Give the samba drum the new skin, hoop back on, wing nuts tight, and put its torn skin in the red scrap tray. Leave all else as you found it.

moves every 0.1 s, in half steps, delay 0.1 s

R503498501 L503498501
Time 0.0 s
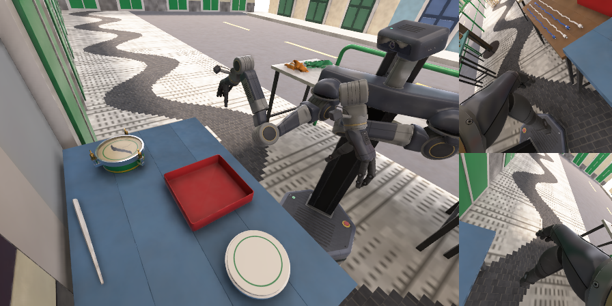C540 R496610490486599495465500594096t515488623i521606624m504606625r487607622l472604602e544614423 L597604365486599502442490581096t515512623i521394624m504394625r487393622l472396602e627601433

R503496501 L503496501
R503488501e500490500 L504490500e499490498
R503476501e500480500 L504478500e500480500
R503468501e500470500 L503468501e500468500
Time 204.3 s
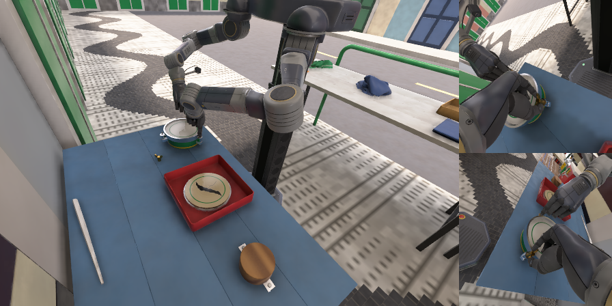C540 R455620465500600501535501406007t514532624i515563625m507544573r490540564l479540558e450562564 L475620429500600500502500400008t515469625i515437626m506456574r490460566l478461559e537552362

R503500501500590500500e556558520 L503498501500590500500e416496537
R503500501500590500500 L503498501500590500500
R502500499501594502500 L503498501500594500500t499498499e417484548
R500498500501600502500 L503500501500600500500
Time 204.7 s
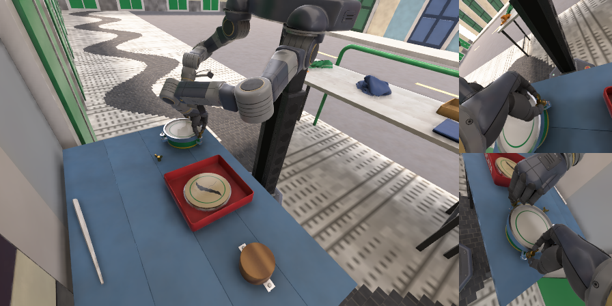C540 R456620465501600500468501405007t514531624i515563625m507544573r490540564l479540558e463575568 L475620430500600500438500422009t515471624i515438625m506456574r490460566l478461559e520552369

R498498501501606502500 L502498499498604501500t499497499e421482562
R500498500501594502500 L502498499498590501500i500501500
R503500501501552502500 L502498499500550500500
R504502503503516501500 Lt498497500
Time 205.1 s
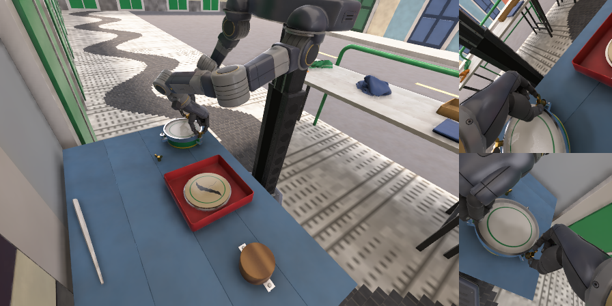C540 R455619465500600499415500448008t513530624i515563625m507544573r490540564l479540558e475595554 L475619430500600500402500479008t515470624i515438625m506456574r490460566l478461559e505549381

hold
L503500501498500501500t498497500
hold
hold
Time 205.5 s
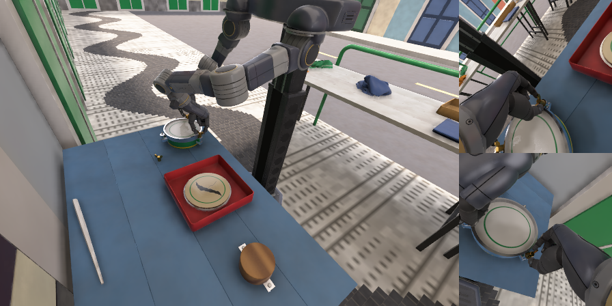C540 R455619465500600500413500450007t514531624i515563625m507544573r490540564l479540558e476597552 L475619429500600500402500481007t515469625i515438626m506456574r490460566l478461559e504548382

R503502501 Lt499497499
hold
Li500501499
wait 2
R501482502500484500500 L505482502500484500500e505488491
R501468502500462500500 L505466502500462500500t500497500e521486475
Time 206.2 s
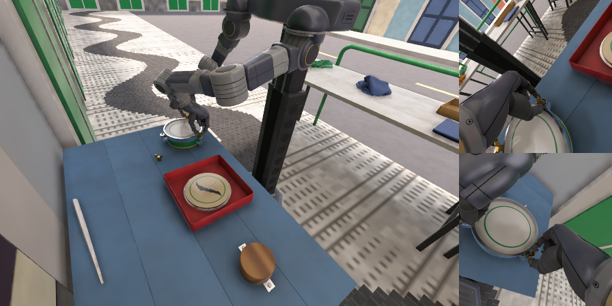C540 R455620465500600500414500450007t514531624i515563625m507544573r490540564l479540558e476597552 L475620429500600500402500481007t515469624i515438625m506456574r490460566l478461559e504548382

R501474502500432500500 L504474500500432500500e544498457
R503492501500406500500e457424573 L502492499500406500500t501501500i500499500e564514448
R503500501500398500500e451410565 L502498499500398500500i500499501e578518446
R502498499499400498500 L502498499500400500500t501502500
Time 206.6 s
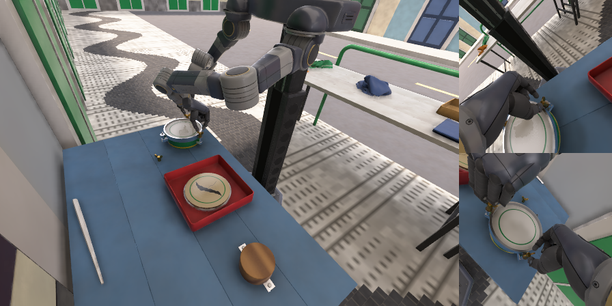C540 R455615465500600501447501415006t515532624i515563625m507544573r490540564l479540558e469586563 L476615430500600500422500437004t515466624i516439625m506456574r490460566l478461559e512548374

R502498499499400498500e438416514 L502500499500400500500t500502500e589512454
R500498500497402499500 L502500499501402502500
R500498500497400499500 L504500500501400502500e588494465
R500498500497398499500 L504500500500398500500
